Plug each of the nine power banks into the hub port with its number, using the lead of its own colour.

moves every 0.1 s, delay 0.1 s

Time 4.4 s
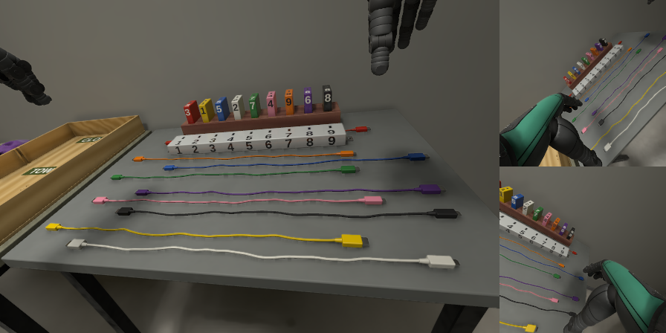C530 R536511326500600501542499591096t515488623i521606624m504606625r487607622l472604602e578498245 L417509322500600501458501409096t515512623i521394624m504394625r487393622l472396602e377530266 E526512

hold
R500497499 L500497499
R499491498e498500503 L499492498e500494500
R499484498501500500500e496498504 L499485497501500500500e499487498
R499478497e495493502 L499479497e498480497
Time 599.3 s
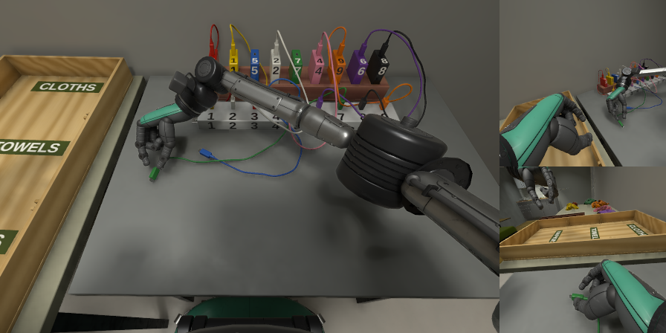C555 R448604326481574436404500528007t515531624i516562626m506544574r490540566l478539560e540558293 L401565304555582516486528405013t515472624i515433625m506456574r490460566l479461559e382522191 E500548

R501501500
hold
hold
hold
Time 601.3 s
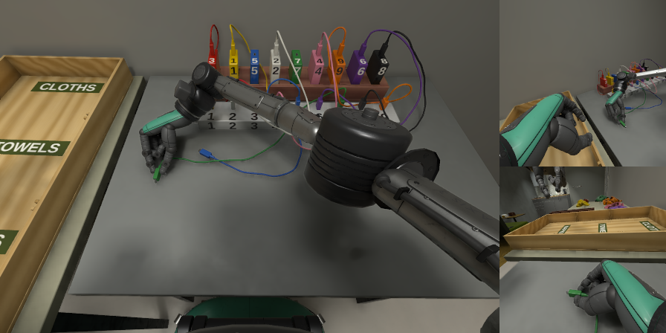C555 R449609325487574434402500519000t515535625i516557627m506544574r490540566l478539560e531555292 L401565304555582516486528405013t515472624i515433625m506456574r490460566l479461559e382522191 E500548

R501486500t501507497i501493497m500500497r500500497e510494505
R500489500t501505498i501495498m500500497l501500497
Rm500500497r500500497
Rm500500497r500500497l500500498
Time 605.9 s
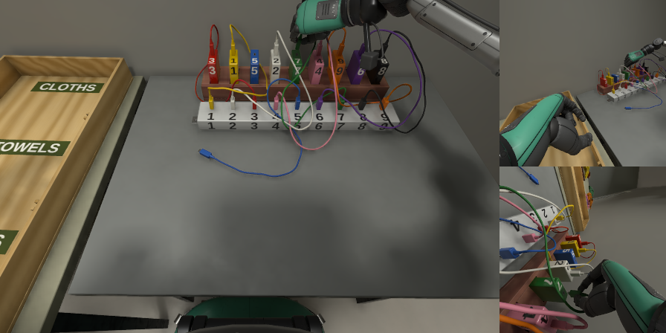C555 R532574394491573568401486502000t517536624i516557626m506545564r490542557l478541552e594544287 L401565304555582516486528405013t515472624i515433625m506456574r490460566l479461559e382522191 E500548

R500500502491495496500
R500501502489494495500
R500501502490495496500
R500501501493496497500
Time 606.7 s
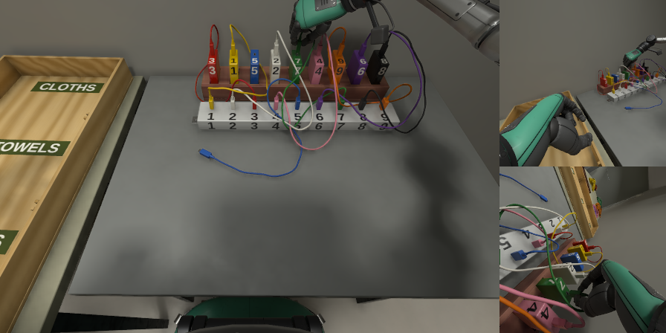C555 R532576394491585552400493493000t517536624i516557626m506544564r490542558l478541552e584539294 L401565304555582516486528405013t515472624i515433625m506456574r490460566l479461559e382522191 E500548

hold
R500500500
R500501499
R500502499
R500503500
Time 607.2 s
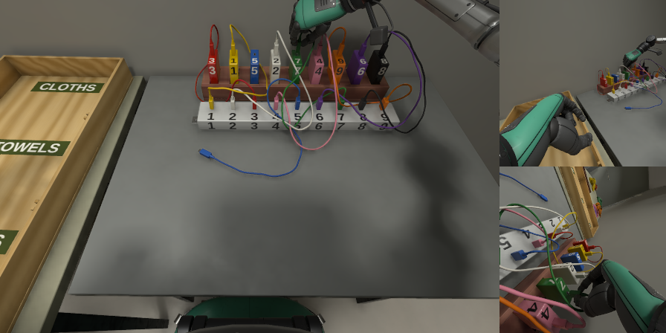C555 R532576394491585552400493493000t517536624i516557626m506544565r490542558l479541552e584540294 L401565304555582516486528405013t515472624i515433625m506456574r490460566l479461559e382522191 E500548

R500504500
R500505500t500507498
R501504500t500508498i501491497r500500499
Rt501509497i502489496m500501499l500500499
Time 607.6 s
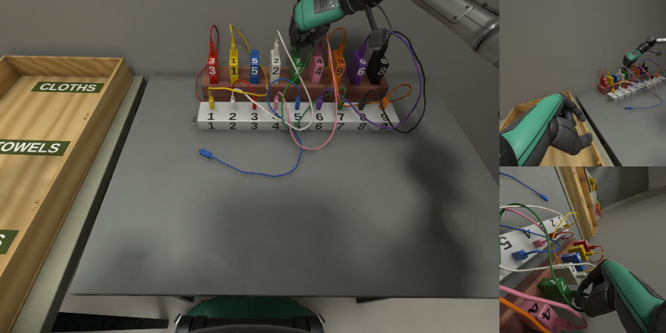C555 R532577394491584553400493493000t516536624i516557626m506544565r490542558l479541552e584540294 L401565304555582516486528405013t515472624i515433625m506456574r490460566l479461559e382522191 E500548

Rt501511497i502488496r499501498
Rt501512496i502487495
Rt502515495i503484494m500500499
R501504500500499500500t502516495i503483493
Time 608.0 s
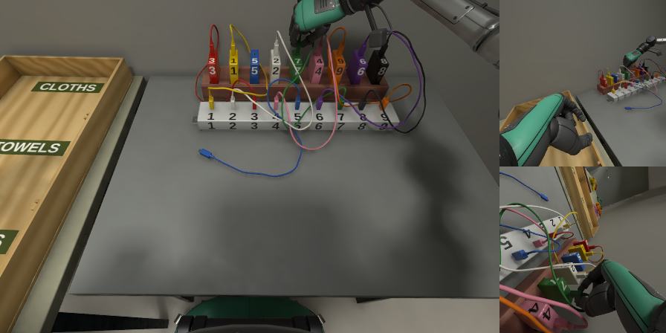C555 R532577394491584553400493493000t516536624i516556626m506545564r490543556l478541551e584540294 L401565304555582516486528405013t515472624i515433625m506456574r490460566l479461559e382522191 E500548

Rt502516494
R501506500499498500500
R502507501499498500500
hold
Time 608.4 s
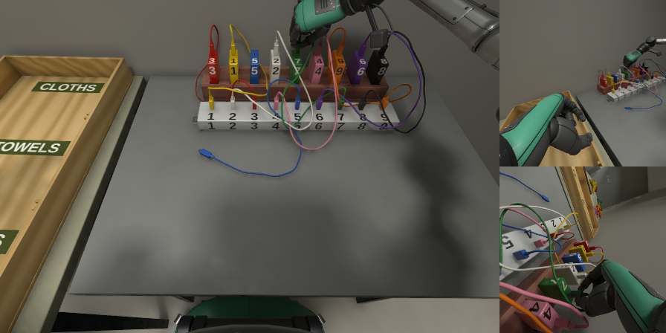C555 R532577394489584553401493491000t515537624i516556626m507545563r489543556l478541551e584540294 L401565304555582516486528405013t515472624i515433625m506456574r490460566l479461559e382522191 E500548

hold
hold
R502508501t504523490i505475487
R503510501499501501500t505530486i506469483
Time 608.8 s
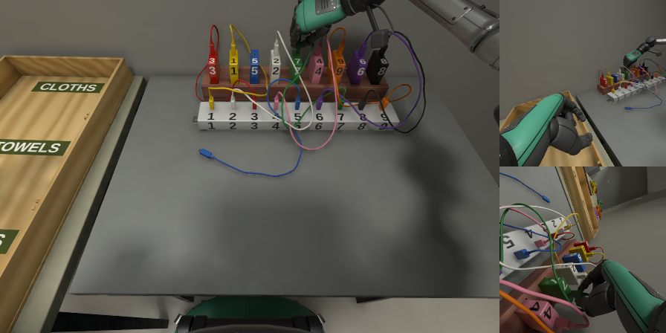C555 R532577395489584553401492491000t515537624i516556626m507545563r489543556l478541551e583541295 L401565304555582516486528405013t515472624i515433625m506456574r490460566l479461559e382522192 E500548

R503511500499502502500i507468483
R504513500
R504514501499502501500t506530486
R504515502499502501500t505531485i507468482
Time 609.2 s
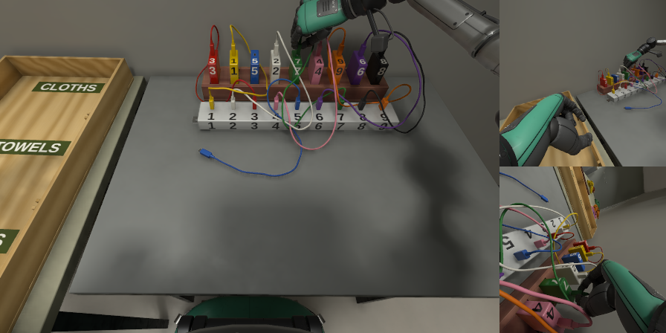C555 R533578395487584553401490492000t514538623i516556625m507545563r489543556l478541551e584542294 L401565304555582516486528405013t515472624i515433625m506456574r490460566l479461559e382523192 E500548

hold
hold
hold
R504516503t506532484i508465481l500500499
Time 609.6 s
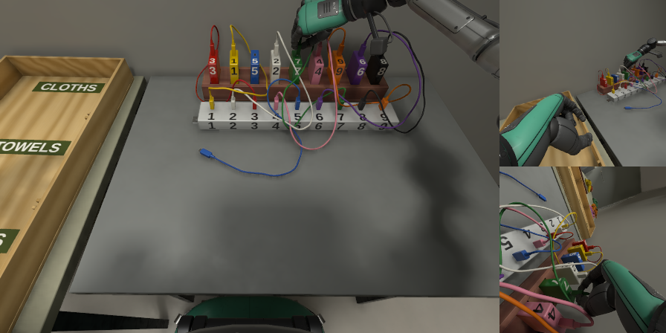C555 R533578395487583554401488494000t513539623i516557626m507545563r489543556l478541551e585543294 L401565304555582516486528405013t515472624i515433625m506456574r490460566l479461559e382523192 E500548

R504518503499500500500i508465480
R504520503
R505520504498500500500i508464480
R505520504
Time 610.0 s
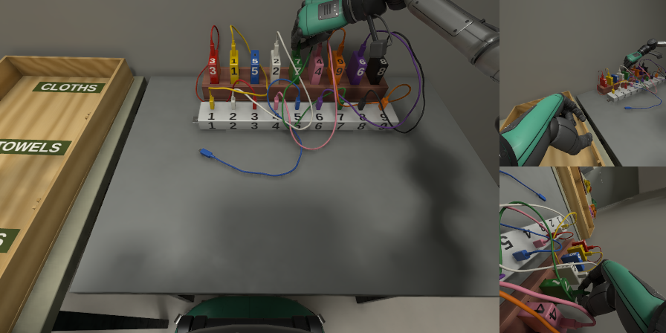C555 R533579395485583554401487494000t511541622i516558626m507545563r489543556l478541551e585544294 L401565304555582516486528405013t515472624i515433625m506456574r490460566l479461559e382523192 E500548

hold
hold
hold
R504518504
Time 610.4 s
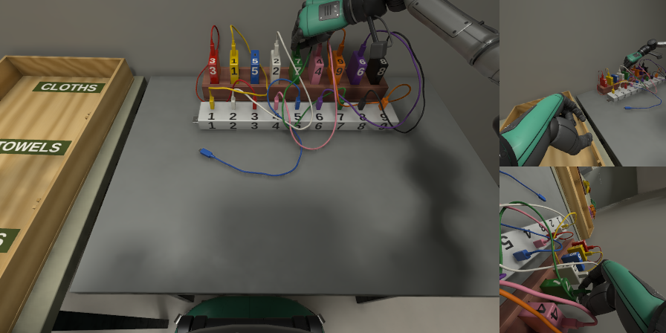C555 R533579395484583554401486493000t510543621i515560627m507545563r489543556l478541551e585544294 L401565304555582516486528405013t515472624i515433625m506456574r490460566l479461559e382523192 E500548

hold
R505517503498500499500
R506517502498501501500t509525487
R506518502498501501500
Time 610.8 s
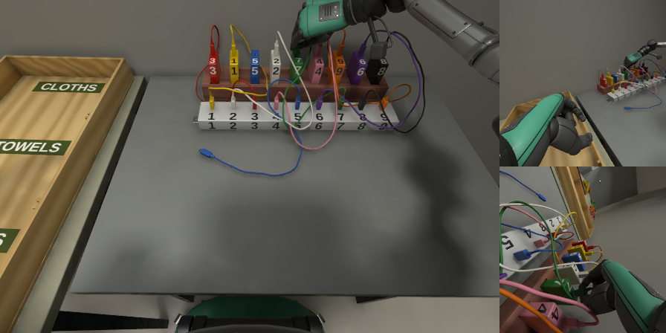C555 R533580395483583554401484494000t509546620i515562627m507545563r489543556l478541551e585544294 L401565304555582516486528405013t515472624i515433625m506456574r490460566l479461559e382523192 E500548

R506518503498500501500
R506518503499500501500
R506518503499500501500t510522489
R505518503498500500500
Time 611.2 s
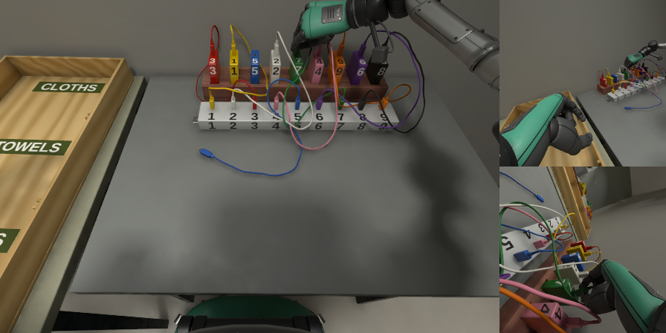C555 R534580395480581554402480493000t508548619i515563627m507545563r489543556l478541551e586546293 L401565304555582516486528405013t515472624i515433625m506456574r490460566l479461559e382523192 E500548

hold
hold
hold
R504514504498500496500t510519491i508460480
R503510504498500493500t510517492i508461482
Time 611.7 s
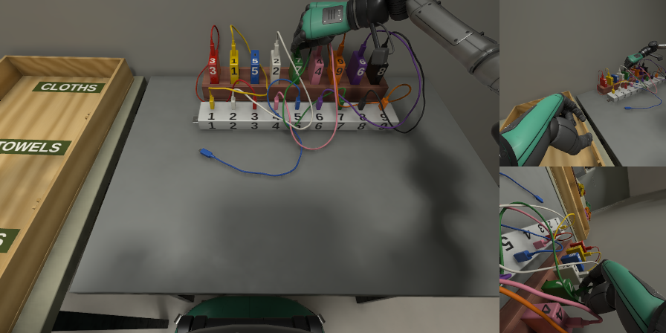C555 R534580395480582554402481493000t508548619i515563627m507545563r489543556l478541551e586546293 L401565304555582516486528405013t515472624i515433625m506456574r490460566l479461559e382523192 E500548

R501507504498499492500t509516493i507462483
R501506504498499492500t509516493i507463483
R502506503
Ri506464484
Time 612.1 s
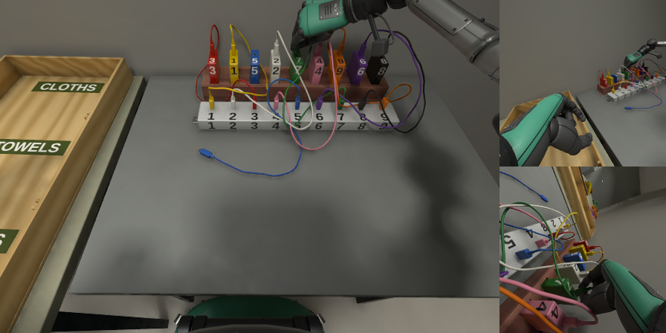C555 R533579395486584553401488492000t510546620i516563627m507545563r489543556l478541551e584543294 L401565304555582516486528405013t515472624i515433625m506456574r490460566l479461559e382522192 E500548

Ri506465484
Rt508517492
R502507502t507515494i505467486
R501506503500500497500t507511496i505471488
R500504503500500496500t507509497i504473490
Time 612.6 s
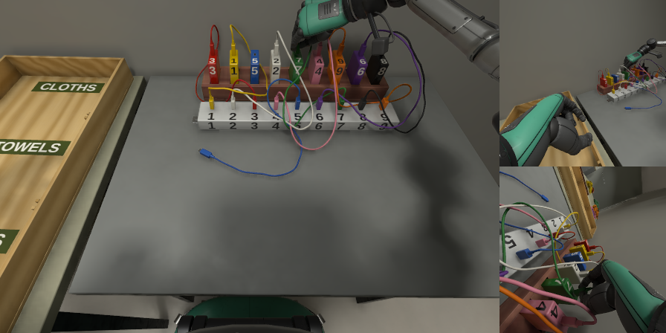C555 R533579394486584553401489492000t510546620i516562627m507545563r489543556l478541551e584543294 L401565304555582516486528405013t515472624i515433625m506456574r490460566l479461559e382522192 E500548

R500503502499500496500t507508498i504475491
R500502502499500496500t506507498i504477492e497492502
R500502502t506508498i504479493
Ri503480493
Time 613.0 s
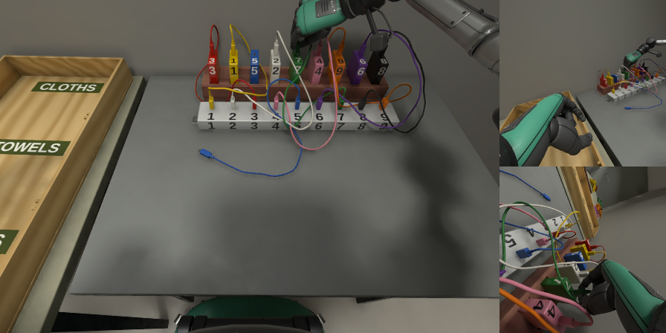C555 R533579395491585553400494492000t511541623i516560627m507545563r489543556l478541551e583540295 L401565304555582516486528405013t515472624i515433625m506456574r490460566l479461559e382522191 E500548

Rt505509497i503482494
Ri502483494
R501503501t505511496i503482493
R501498500t504513496
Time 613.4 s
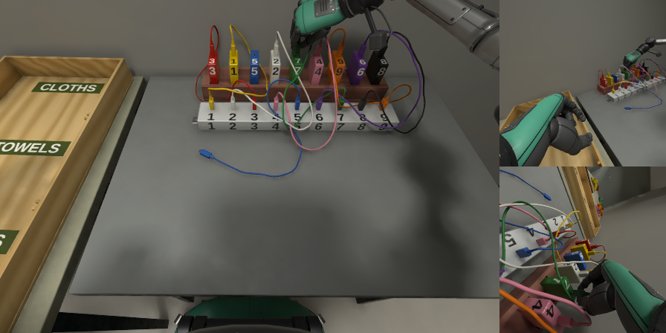C555 R533579395491585553400494492000t512539624i516558627m507545563r489543556l478541551e583540295 L401565304555582516486528405013t515472624i515433625m506456574r490460566l479461559e382523191 E500548

R501490500
R501476501t504512496i503486495
R500465499t503511497i502488496
R496460490497500500500t503508498i501492498
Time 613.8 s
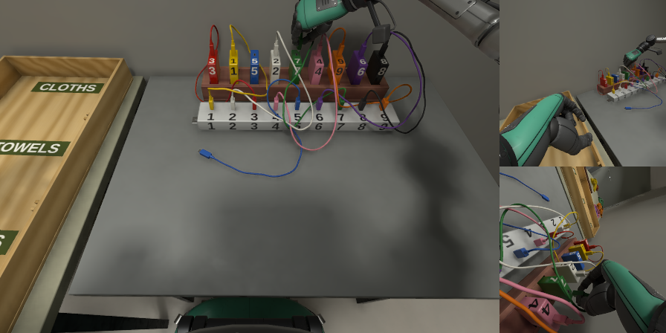C555 R533574395491585552400495492000t512537624i516557626m507545563r489543556l478541551e583538294 L401565304555582516486528405013t515472624i515433625m506456574r490460566l479461559e381522191 E500548

R493462480494501499500m500500501r500499501l501500501
R489474468491502499500e519487492
R487488459489502500500t502507498m500500502l501500502e523492489
R485497454487501501500t502508498i501490497e521497489
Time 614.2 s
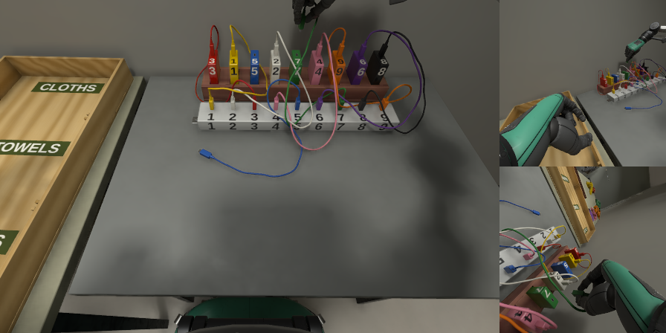C555 R530560387493588547400495494000t513537624i516558627m507545564r490542557l478541551e588532293 L401565304555582516486528405013t515472624i515433625m506456574r490460566l479461559e382522191 E500548

R484498454487501501500t502510497i501489496e517497490
R480502455486502500500t502511496i502488495m500500499l500500499
R477503457485502500500t503513495i503487495r500501499
R472507460484502500500t503514495i502485495m500500498
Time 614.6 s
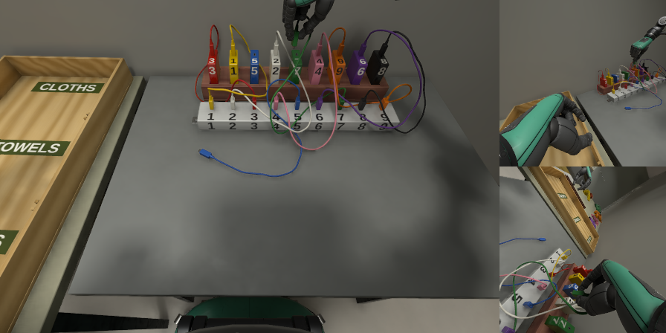C555 R522559366493596528400493498000t512537624i516557626m507545564r490542557l478541552e596531288 L401565304555582516486528405013t515472624i515433625m506456574r490460566l479461559e381522191 E500548

R469510465483502500500t503515495i502484495
R465514470483502500500t503513496i502486495r500500499
R462517475483502500500t503508498i502490497e481503511
R460520479483502500500t503507498i501492497m500500501e475505513
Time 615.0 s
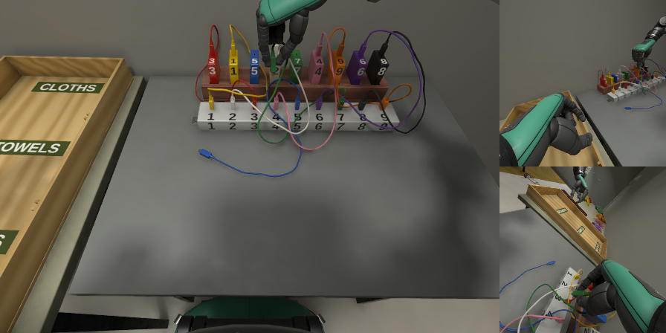C555 R510563352493599508400493502000t511538624i516557626m507545563r490543556l478541551e593532290 L401565304555582516486528405013t515472624i515433625m506456574r490460566l479461559e382522191 E500548

R459520482484502500500r500500501l501500501e472507513
R459521482484502500500m500500502e470510512
R459522482484503500500e469511511
R459521483484503500500e468512509
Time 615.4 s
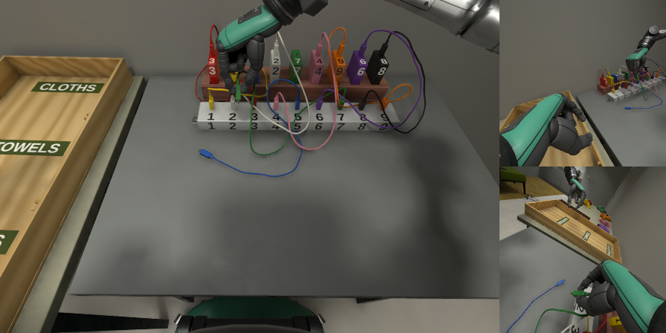C555 R493572343493599484400494507000t511537624i516557626m507545564r490543557l478541552e582534296 L401565304555582516486528405013t515472624i515433625m506456574r490460566l479461559e382522191 E500548

R459522483484503500500e466514507
R459522483484502501500e464515505
R459522483485502501500
R459522482485503500500
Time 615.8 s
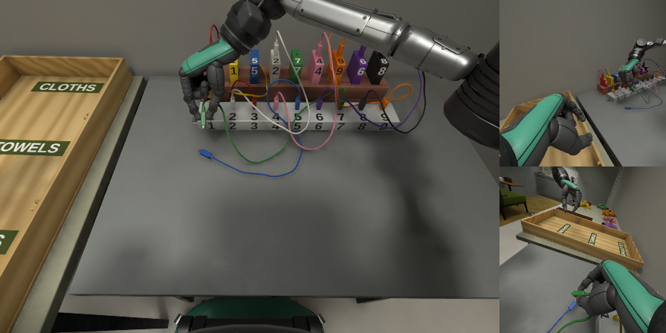C555 R474582335491591459401496512000t511537624i516557626m507545565r490543557l479541552e563541300 L401565304555582516486528405013t515472624i515433625m506456574r490460566l479461559e382522191 E500548

R459522482485503500500t503508498r500499501
R463523485486502500500t503510497i502489497m500500499r500499500
R469525487488502500500t503511496i502488496r500500499
R478525491492502500500t503510497i501489497m500500498l500500499
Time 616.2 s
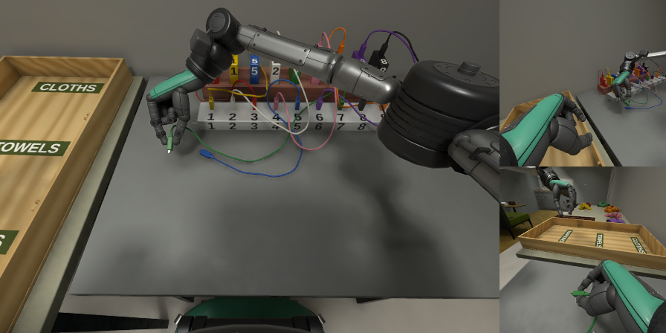C555 R457591328490580441401499515000t511538624i516557626m507545564r490542558l479541552e546549298 L401565304555582516486528405013t515472624i515433625m506456574r490460566l479461559e382522191 E500548

R486524495495501500500t504511497i502488496
R492524498t504509497i502490496r500501499
R493524499499501500500t503507498i501492497
R494523499499501500500m500500501r500500501l500500501
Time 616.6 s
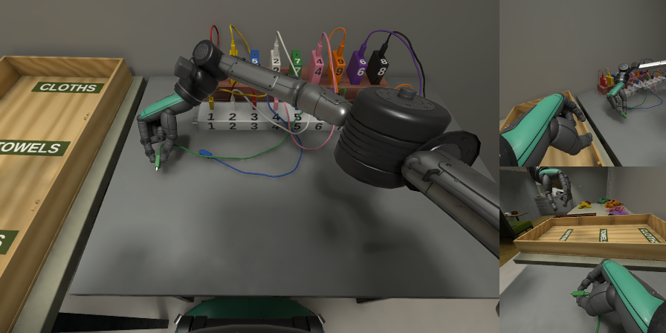C555 R452601325489576435401500517000t512538624i516557626m507545563r490543556l478541551e537553295 L401565304555582516486528405013t515472624i515433625m506456574r490460566l479461559e382522191 E500548

R496520499i501492498m500500502
R498515499
R499509499500500500500
R500505498
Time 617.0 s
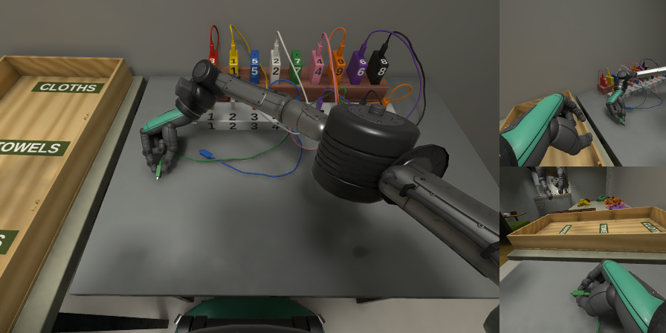C555 R450608325489575435402500517000t512537624i516558626m507545565r490543557l478541552e532555293 L401565304555582516486528405013t515472624i515433625m506456574r490460566l479461559e382522191 E500548

Rt501508498i501491497
Rt501509497i501489496
R500502500t501510497i502488496m500500499r500500499l501500499
Rt501512496i502487495m500500498
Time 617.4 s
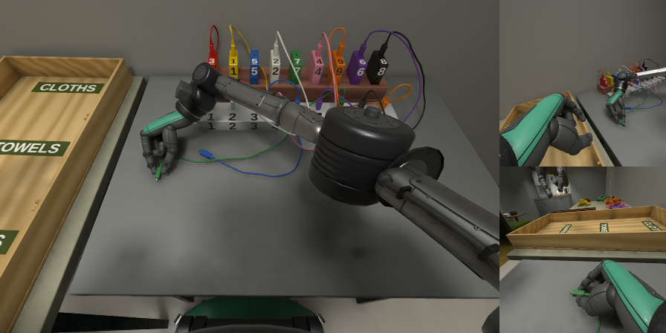C555 R450609325489575434402500517000t513538624i516557626m507545565r490543558l478541552e531555292 L401565304555582516486528405013t515472624i515433625m506456574r490460566l479461559e381523191 E500548

Rt501513496i502485495
R500500500t501515495i502484494r500500499
hold
Rl500501500
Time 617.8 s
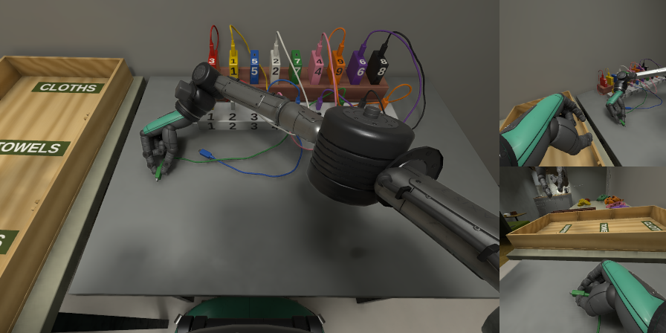C555 R450609325489575434402500517000t513537624i516557626m507545563r490543557l479541551e531555292 L401565304555582516486528405013t515472624i515433625m506456574r490460566l479461559e381522191 E500548

hold
R500500500
hold
hold
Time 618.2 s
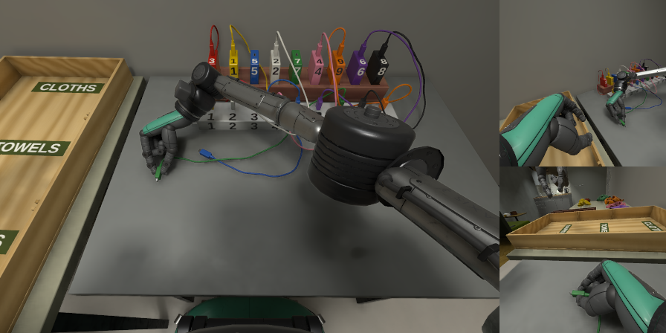C555 R450609325489575434402500517000t512537624i516557626m507545563r490543556l478542551e531555292 L401565304555582516486528405013t515472624i515433625m506456574r490460566l479461559e382522191 E500548

hold
Rt501514495i502486495
Rt500507498i501493498
R501502500t500499500i500501500
hold
Rt500498500i500501500
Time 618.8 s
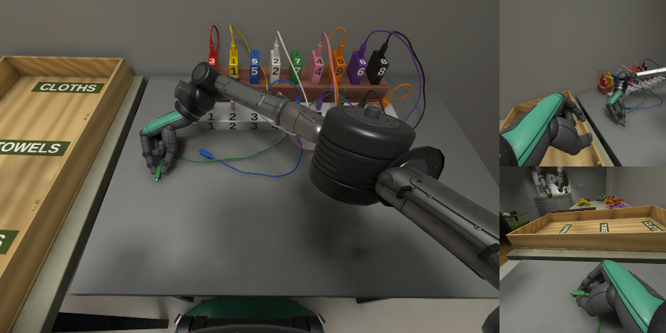C555 R450609325489575434402500517000t513538624i516559627m507545563r490543556l478542551e531555292 L401565304555582516486528405013t515472624i515433625m506456574r490460566l479461559e382523191 E500548

Rt499496500i500501499
Rt499495500i500502499
Rt500491501i499505499m500501503r500499504l500500502
Rt501490501m500500505l501498505
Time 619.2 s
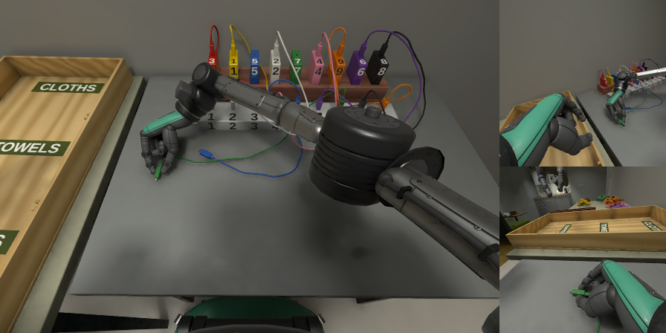C555 R450609325489575434402500517002t513536623i516561626m507545563r490543556l478542551e531555292 L401565304555582516486528405013t515472624i515433625m506456574r490460566l479461559e382522191 E500548

Rt501490501i499502500m500497506r500497505l501497504
Rt501493501m499498506r500499505l500498504
Rt500499501i500499500m499499507r500499506l500499504
Rt501508499i501494498m500501504r500500503
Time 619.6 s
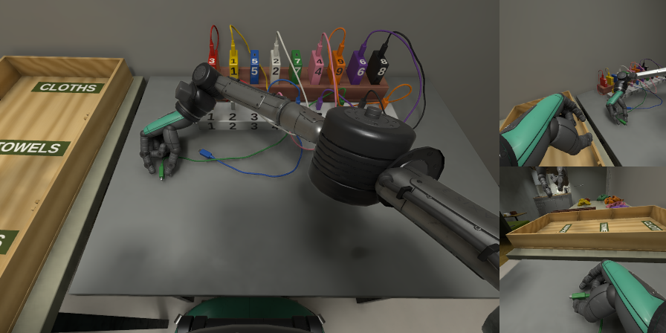C555 R450609325489575434402500517012t515526624i515564626m507543569r490540562l479539556e532555292 L401565304555582516486528405013t515472624i515433625m506456574r490460566l479461559e382522191 E500548

R500500500t501515497i502489497m500501499r500501498l501500499
Rt501517496i502487496m500500497r500500497
R500499502m500500497r500500497
R501499505t500501500i499500500m500500497r500500497l501501498
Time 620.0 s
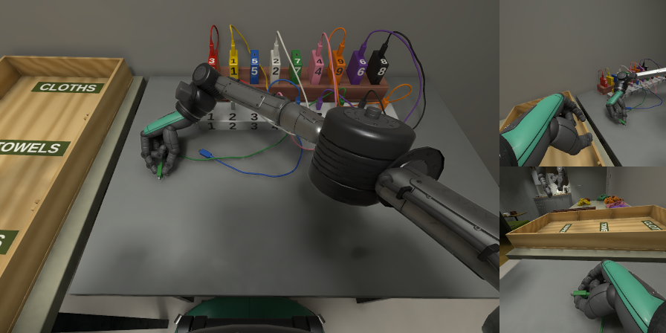C555 R450610325489575434402500517000t516536623i516557624m506543571r490540563l479539557e531555292 L401565304555582516486528405013t515472624i515433625m506456574r490460566l479461559e382522191 E500548

R501499505t499499500i499502501m500500497l500500498
Rm500500497l500501498
Rt500501500i500499500r499501499
R500499500t500501500i500499500m500500501r499501500
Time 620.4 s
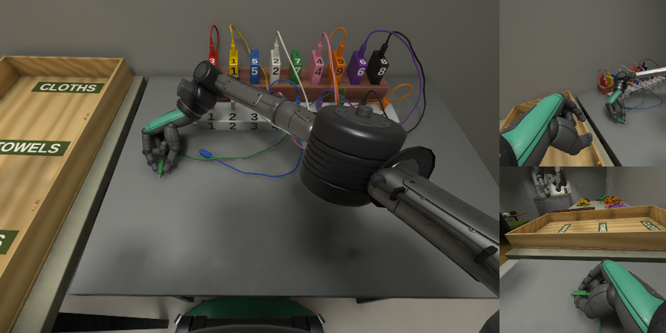C555 R450609326489575434402500517002t515534624i516559625m506544567r490541560l479540554e528554292 L401565304555582516486528405013t515472624i515433625m506456574r490460566l479461559e382522191 E500548

Ri500501500r500500501l500500501
Rm500500503r500500502l500499502
Rt500500501l500500502
Rt500499500m500500502r500500502l500500502
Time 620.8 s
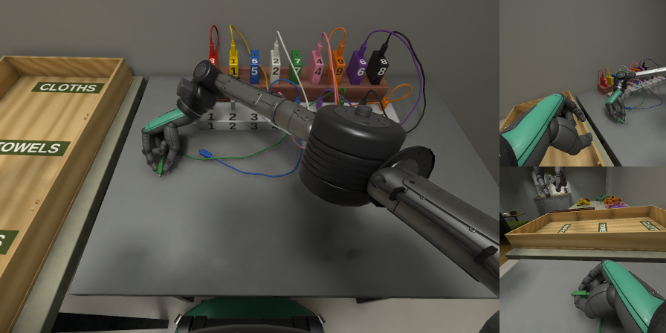C555 R450609326489575434402500517002t515535624i516560625m506544570r490541561l478540556e528554292 L401565304555582516486528405013t515472624i515433625m506456574r490460566l479461559e382522191 E500548

Rt500496500i500503500m500500502r500500502
R500499500t500494500i499506501m500500502r500499503l501499503
Rt500494501i499506501m500500502r500499503
Rt500496500m500500502r500500502l500500502
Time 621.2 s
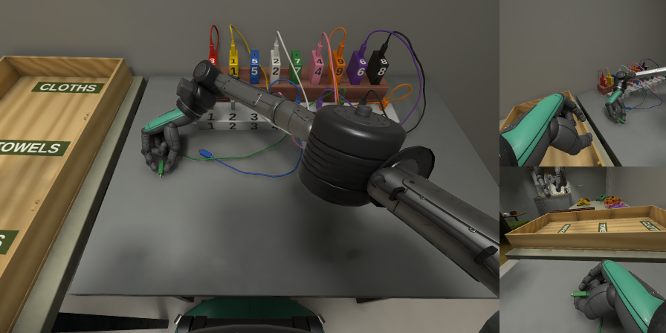C555 R450609326489575434402500517008t515530624i516564625m507544572r490540564l479539558e528554292 L401565304555582516486528405013t515472624i515433625m506456574r490460566l479461559e382522191 E500548

Rt500498500m500500502r500500501l500500501
hold
hold
hold
R500499501503497500500t500501500i500499500
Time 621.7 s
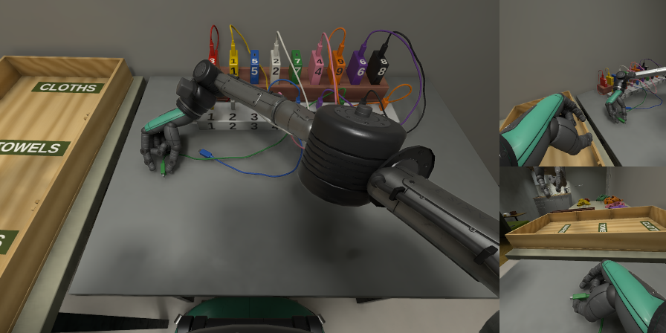C555 R450609326489575434402500517012t515527624i515566626m507544574r490540566l479539560e528554292 L401565304555582516486528405013t515472624i515433625m506456574r490460566l479461559e382522191 E500548

R501499502507494500500t500505499i500494499m500500499l500500499
R501499503510491500500t500502500i500498500m499500500l501500500
R502499504512489499500t500504499i500495499
R501499503511489499500t500500501i500501500m500500501
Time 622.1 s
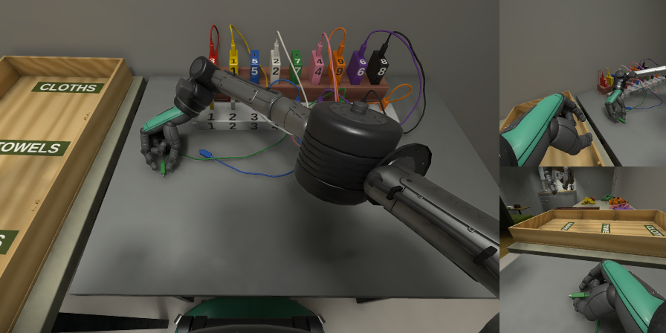C555 R451609328495581442400499508008t515530624i515563625m506543574r490540566l479539559e523551291 L401565304555582516486528405013t515472624i515433625m506456574r490460566l479461559e382522191 E500548

R501499502509492499500
hold
R501500501501498500500t500499500
Re489496494
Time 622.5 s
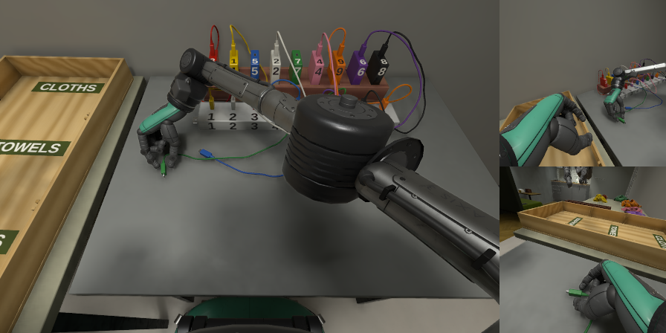C555 R451609329501587450400500499008t515530625i515563625m506544575r490540566l479539560e523549291 L401565304555582516486528405013t515472624i515433625m506456574r490460566l479461559e382523191 E500548

hold
hold
Rt499500500
Rt499503500i500498500
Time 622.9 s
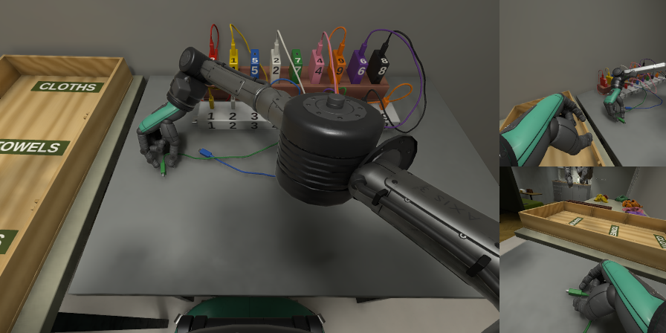C556 R451609329501587450400500498008t516530624i515563625m506544575r490540566l479539560e520548289 L401565304555582516486528405013t515472624i515433625m506456574r490460566l479461559e382522191 E500548

R500500499t499505500i500496500
R499501498t500505500
R499501498t500505500i501495500e511504503
R499500499t500505500i501495500e511503503
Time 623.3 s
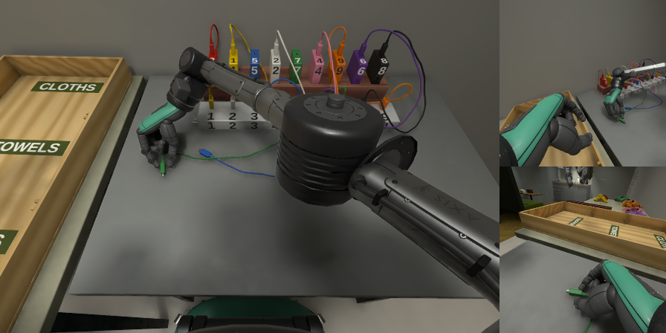C555 R451609328501587450400500498003t515533625i516560625m506544575r490540566l479539560e520548289 L401565304555582516486528405013t515472624i515433625m506456574r490460566l479461559e382522191 E500548

R500497500t499505500e510502503
R500494500t500503499i500498499e510499504
R500489500t501507497i501494497m500500498r500500498l500500498e513498505
R500486500i501494498m500500497r500500497e513497505
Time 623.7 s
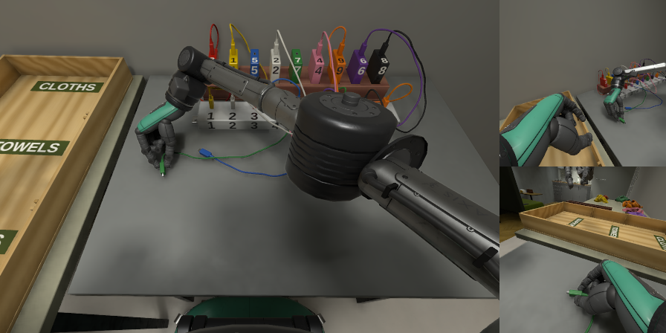C556 R451608328501587450400500498000t515536625i516558626m506544575r490540566l479539560e524549291 L401565304555582516486528405013t515472624i515433625m506456574r490460566l479461559e382522191 E500548

R500489500t500506498m500500497l500500497e509497503
Rt500505499m500500497r500500497e504498501
Rm500500497l500500498
R500500500500500500500m500500497r500501498l500501498
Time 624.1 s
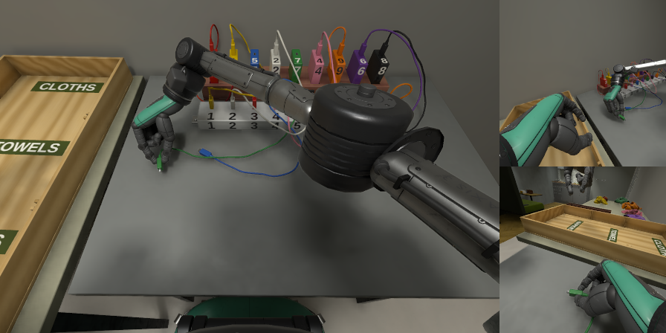C556 R451604328501587450400500498000t515536624i516557625m506544571r490540563l479539557e527548293 L401565304555582516486528405013t515472624i515433625m506456574r490460566l479461559e382522191 E500548

R500498500t501507498m500500497r500501498
R501492500t501508498i501493498m500500497l500501498
R503483501501500500500m500500497r500501498
R513473505506501501500l500501498
